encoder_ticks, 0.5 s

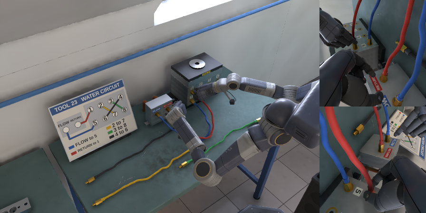R joints 3 47 -53 66 32 -41 -67, 651 74 114, 80 -6 -59, -1 99 -12, 0, tips 18 37 124, 16 56 124, 7 44 65, -9 41 58, -21 40 52. L joints 65 56 -80 80 91 -45 -118, 614 276 122, 81 7 -58, 0 99 12, 19, tips 15 -23 124, 15 -70 125, 6 -44 74, -10 -40 66, -22 -39 60. Torso joints 656. Base. Camera -322 1006 1220, 61 -43 -67, -58 -82 0
2087,2587,1450,2801,2418,1582,1282,0,18,37,124,16,56,124,7,44,65,-9,41,58,-21,40,52,2793,2680,1139,2954,3084,1541,709,19,15,-23,124,15,-70,125,6,-44,74,-10,-40,66,-22,-39,60,656,0,0,2048

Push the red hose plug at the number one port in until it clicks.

2093,2565,1453,2841,2370,1572,1311,0,17,59,114,20,36,115,7,45,62,-10,42,56,-21,41,51,2796,2679,1137,2959,3081,1542,712,19,15,-23,124,15,-71,125,6,-43,74,-10,-40,66,-21,-39,60,657,1,0,2047
